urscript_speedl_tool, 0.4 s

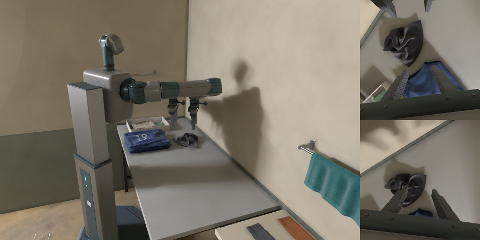R 125 698 1704, 5 98 17, -24 17 -95, 70. L -31 698 1745, 4 98 17, -25 18 -95, 70. Base. Camera 900, 1 36 93, 100 -2 0

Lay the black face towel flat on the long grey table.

speedl(in_tool([0.002, 0.003, 0.024, 0.00, -0.01, -0.02]), a=5) # right
rq_move(121) # right
speedl(in_tool([-0.010, -0.019, 0.028, -0.02, 0.04, 0.23]), a=5) # left
rq_move(122) # left
set_base([0.000, 0.000, 0.000])
